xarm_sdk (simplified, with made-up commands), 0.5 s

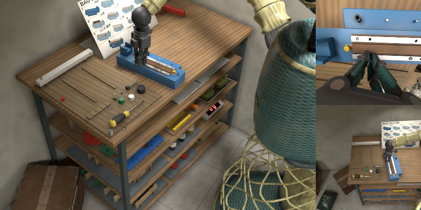R 657 -388 80, 4 4 -100, -65 76 0, 7. Base. Camera 601 1130 1276, -1 -71 -70, -100 1 0
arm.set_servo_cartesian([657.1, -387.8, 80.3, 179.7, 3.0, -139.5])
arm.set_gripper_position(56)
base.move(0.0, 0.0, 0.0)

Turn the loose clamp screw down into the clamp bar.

arm.set_servo_cartesian([659.4, -396.4, 80.9, 179.9, 2.9, -200.9])
arm.set_gripper_position(0)
